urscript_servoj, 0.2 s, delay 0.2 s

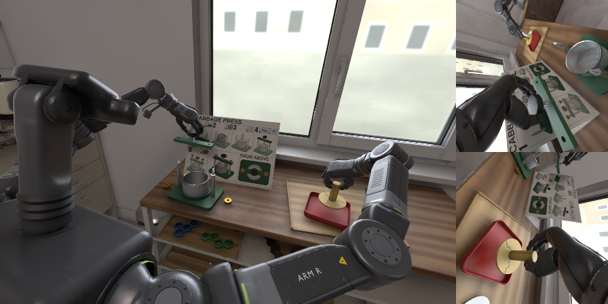R joints 110 54 -71 43 113 -78 -99, 689 -476 130, 50 -11 -86, 21 98 0, 19, tips 14 29 124, 24 63 125, 6 63 125, -10 42 56, -22 42 51. L joints 121 28 -79 62 110 -69 -65, 703 109 231, 50 0 -87, 1 100 0, 43, tips 15 -17 124, 24 -75 125, 7 -75 125, -10 -43 56, -22 -42 51. Torso joints 114. Base. Camera -25 -341 539, 84 33 -43, 38 -93 3
servoj([1.9118, 0.9380, -1.2467, 0.7498, 1.9792, -1.3665, -1.7349]) # right
rq_move(204) # right
set_thumb([0.014, 0.029, 0.124]) # right
set_index([0.024, 0.063, 0.125]) # right
set_middle([0.006, 0.063, 0.125]) # right
set_ring([-0.010, 0.042, 0.056]) # right
set_little([-0.022, 0.042, 0.051]) # right
servoj([2.1155, 0.4959, -1.3767, 1.0795, 1.9178, -1.1977, -1.1386]) # left
rq_move(140) # left
set_thumb([0.015, -0.017, 0.124]) # left
set_index([0.024, -0.075, 0.125]) # left
set_middle([0.007, -0.075, 0.125]) # left
set_ring([-0.010, -0.043, 0.056]) # left
set_little([-0.022, -0.042, 0.051]) # left
set_torso([0.114])
set_base([0.000, 0.000, 0.0000])

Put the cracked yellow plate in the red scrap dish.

servoj([1.8868, 0.9453, -1.2398, 0.7644, 1.9823, -1.3491, -1.7388]) # right
rq_move(243) # right
set_thumb([0.015, 0.044, 0.120]) # right
set_index([0.022, 0.056, 0.123]) # right
set_middle([0.006, 0.055, 0.122]) # right
set_little([-0.021, 0.042, 0.051]) # right
rq_move(180) # left
set_thumb([0.019, -0.054, 0.112]) # left
set_index([0.022, -0.055, 0.120]) # left
set_middle([0.006, -0.056, 0.118]) # left
set_little([-0.021, -0.041, 0.052]) # left
set_base([0.000, 0.000, 0.0002])
